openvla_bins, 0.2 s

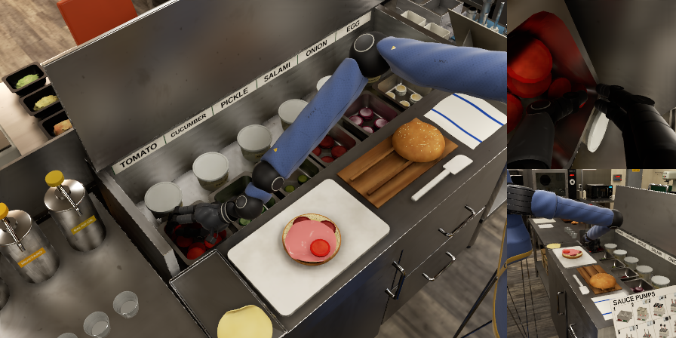R -226 177 1561, -81 29 50, -57 -56 -60, 12, tips 0 -18 176, 15 17 178, -15 16 178. Base. Camera 1369, -7 -64 -77

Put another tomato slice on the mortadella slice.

128 128 129 128 129 127 21 128 127 129 128 128 128 128 129 128 128 128 128
